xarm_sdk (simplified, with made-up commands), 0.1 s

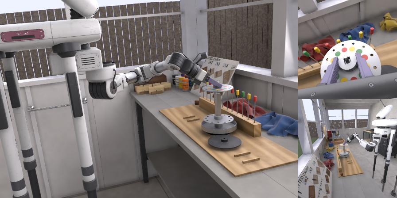R 747 -113 1080, 82 -12 -56, -15 -99 -1, 39. Base. Camera 110 -1238 1376, 25 93 -26, 96 -28 -8
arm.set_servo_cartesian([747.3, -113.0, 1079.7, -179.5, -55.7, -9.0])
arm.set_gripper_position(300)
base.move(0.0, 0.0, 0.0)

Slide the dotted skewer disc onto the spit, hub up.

arm.set_servo_cartesian([746.9, -113.4, 1076.7, -179.6, -55.6, -8.9])
arm.set_gripper_position(232)
base.move(-0.1, -0.2, 0.0)
